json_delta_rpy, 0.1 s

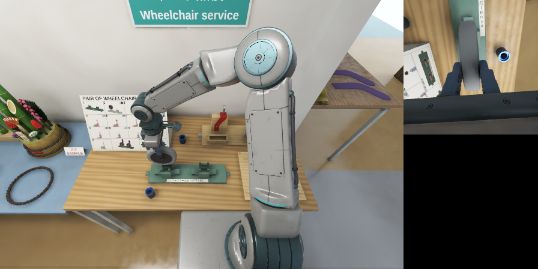R 394 318 221, 0 0 -100, -100 0 0, 26. Base. Head 0 51. Camera 0 150 799, 63 0 -78, 0 -100 0

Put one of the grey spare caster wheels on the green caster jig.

{"arm": {"position": {"x": 1.0, "y": 0.0, "z": -7.0}, "grip": 0.14}}
